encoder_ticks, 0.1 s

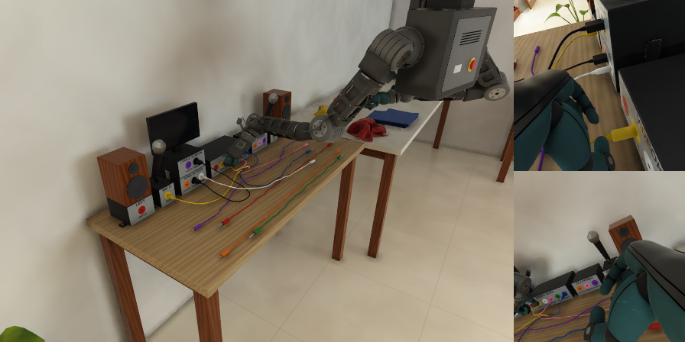R joints -33 46 -12 134 67 -14 27, 345 -98 248, 8 89 -44, 99 -2 15, 9, tips 18 30 106, 18 64 108, 7 43 75, -10 40 66. L joints 23 16 -2 61 -26 -79 120, 578 505 50, 36 12 -92, 38 -93 2, 10, tips 18 -29 107, 18 -64 108, 7 -44 72, -10 -40 66. Torso joints 492. Base. Camera -558 1273 726, 69 -56 -46, -64 -77 -1
1678,2576,1906,3572,2811,1886,2350,9,18,30,106,18,64,108,7,43,75,-10,40,66,2307,2225,2029,2747,1750,1153,3417,10,18,-29,107,18,-64,108,7,-44,72,-10,-40,66,492,0,0,2048

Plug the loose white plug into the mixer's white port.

1677,2573,1908,3574,2807,1882,2353,9,18,30,106,17,64,108,7,43,75,-10,40,66,2257,2246,2014,2878,1769,1107,3378,9,18,-30,107,17,-64,108,7,-44,75,-10,-40,66,491,0,0,2048
